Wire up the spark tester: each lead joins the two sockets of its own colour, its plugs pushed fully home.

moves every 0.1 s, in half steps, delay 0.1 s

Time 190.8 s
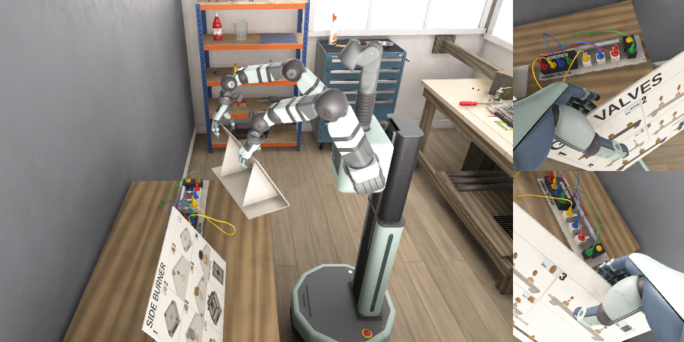C533 R468684614536593494414531460060t513509604i517587605m503575605r490575602e540618619 L493684559524579556579450536069t513501604i518413605m503426605r489426602e554604498

Rt500504500m500495500r500495500 Lt500494500m500505500r500505500
Rm500495500r500495500 Lt500495500m500505500r500505500
Rt500503500m500495500r500495500 Lt500495500m500505500r500505500
Rm500495500r500495500 Lt500495500m500505500r500505500
Rt500503500m500495500r500495500 Lt500495500m500505500r500505500
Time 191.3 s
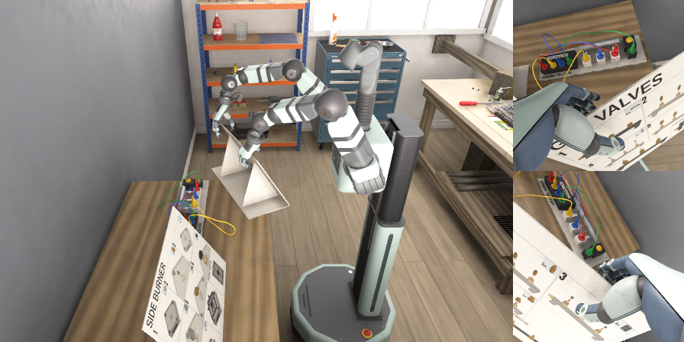C533 R468684614536593494414531460051t513514604i517587605m503567605r490567602e540618619 L493684559524579556579450536057t513493604i518414605m503433605r489433602e554604498

Rm500495500r500495500 Lt500495500m500505500r500505500
Rt500503500m500495500r500495500 Lt500496500m500505500r500505500
Rt500503500m500495500r500495500 Lt500496500m500505500r500505500
Rm500495500r500495500 Lt500497500m500505500r500505500
Rt500503500m500495500r500495500 Lt500497500m500505500r500505500
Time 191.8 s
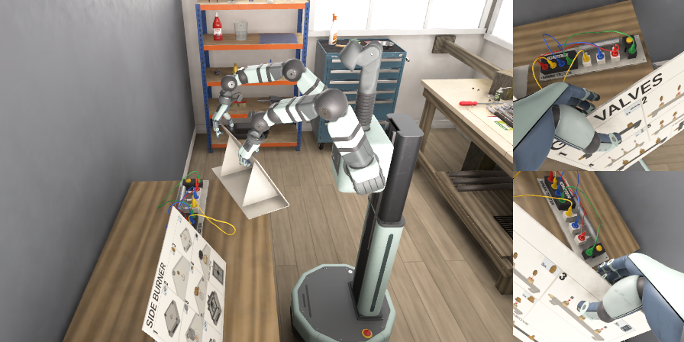C533 R468684614536593494414531460043t513518605i517587605m504559605r490560602e540618619 L493684559524579556579450536047t513486604i518414605m503441605r489441602e554604498

Rt500503500m500495500r500495500 Lt500497500m500505500r500505500
Rt500503500m500495500r500495500 Lt500497500m500505500r500505500
Rt500503500m500495500r500495500 Lt500496500m500505500r500505500
Rt500504500m500495500r500495500 Lm500505500r500505500
Rm500495500r500495500 Lt500496500m500505500r500505500
